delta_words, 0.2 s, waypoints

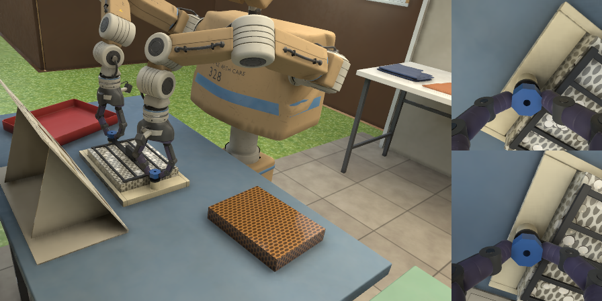R -297 507 1051, 0 100 0, 86 0 -51, 22, tips 0 -20 145, 0 19 146. L -134 506 844, 0 100 0, -97 0 26, 22, tips 0 20 145, 0 -19 146. Base. Camera 570, 4 45 89, 100 -9 0

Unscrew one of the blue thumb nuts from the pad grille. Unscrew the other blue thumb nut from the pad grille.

R right 1 up 1 ccw 29 close 14t500514494i500478491 L up 1 ccw 29 close 15t500486494i500522491 B500500500
